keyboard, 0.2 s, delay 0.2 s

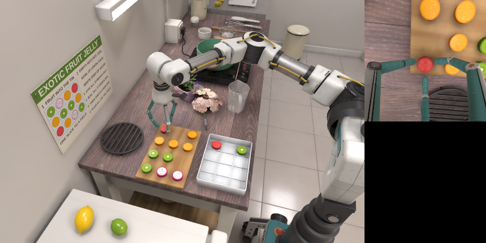R -77 765 772, 0 100 0, -66 0 -75, 48, tips 0 -30 199, 26 15 200, -26 15 200. Base. Camera 808, 0 69 72, 100 0 0

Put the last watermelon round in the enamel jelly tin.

> f3 x1
